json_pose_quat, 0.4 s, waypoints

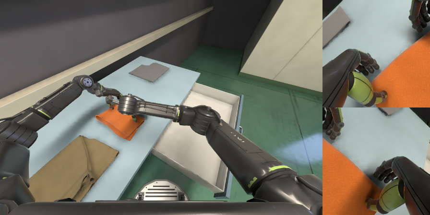R 473 136 874, -4 13 -99, 94 -32 -8, 50, tips 15 14 124, 21 79 125, 4 79 125, -13 80 122, -27 81 110. L 560 280 875, -13 -2 -99, -73 68 8, 50, tips 15 -14 124, 21 -79 125, 4 -79 125, -13 -80 122, -28 -82 109. Base. Head 0 49. Camera 102 3 1377, 66 0 -75, 0 -100 0
{"right": {"position": [0.473, 0.136, 0.874], "rotation": [0.064, -0.814, -0.577, -0.022], "gripper": 0.050, "thumb": [0.015, 0.014, 0.124], "index": [0.021, 0.079, 0.125], "middle": [0.004, 0.079, 0.125], "ring": [-0.013, 0.080, 0.122], "little": [-0.027, 0.081, 0.110]}, "left": {"position": [0.560, 0.280, 0.875], "rotation": [0.065, 0.401, -0.914, -0.017], "gripper": 0.050, "thumb": [0.015, -0.014, 0.124], "index": [0.021, -0.079, 0.125], "middle": [0.004, -0.079, 0.125], "ring": [-0.013, -0.080, 0.122], "little": [-0.028, -0.082, 0.109]}, "base": [0.000, 0.000, 0.000], "head": [0.001, 0.850]}

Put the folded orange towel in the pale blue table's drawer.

{"right": {"position": [0.473, 0.137, 0.871], "middle": [0.004, 0.080, 0.125]}, "left": {"position": [0.559, 0.280, 0.867], "thumb": [0.015, -0.015, 0.124], "index": [0.021, -0.080, 0.125], "little": [-0.028, -0.081, 0.109]}, "head": [0.003, 0.850]}
